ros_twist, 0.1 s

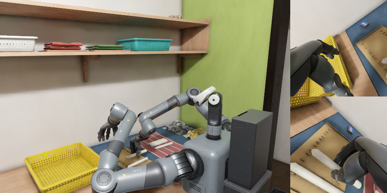R 527 65 59, 1 0 -100, 100 -2 1, 13, tips 17 30 124, 25 60 125, 6 60 125, -14 58 121. L 514 248 200, 0 0 -100, -100 0 0, 96, tips 17 13 122, 29 -106 123, 6 -107 125, -18 -107 121. Base. Camera -389 834 663, 72 -67 -20, -69 -73 -2

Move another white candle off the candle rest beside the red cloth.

right_twist: {linear: {x: -0.020, y: -0.167, z: 0.019}, angular: {x: 0.01, y: 0.00, z: -0.07}}
right_gripper: {position: 0.000}
right_thumb: {thumb_x: 0.000, thumb_y: 0.000, thumb_z: 0.000}
right_index: {index_x: 0.000, index_y: 0.000, index_z: 0.000}
right_middle: {middle_x: 0.000, middle_y: 0.000, middle_z: 0.000}
right_ring: {ring_x: 0.000, ring_y: 0.000, ring_z: 0.000}
left_twist: {linear: {x: 0.000, y: 0.000, z: 0.000}, angular: {x: 0.00, y: 0.00, z: 0.00}}
left_gripper: {position: 0.096}
left_thumb: {thumb_x: 0.000, thumb_y: 0.000, thumb_z: 0.000}
left_index: {index_x: 0.000, index_y: 0.000, index_z: 0.000}
left_middle: {middle_x: 0.000, middle_y: 0.000, middle_z: 0.000}
left_ring: {ring_x: 0.000, ring_y: 0.000, ring_z: 0.000}
cmd_vel: {linear: {x: 0.000, y: 0.000}, angular: {z: 0.00}}
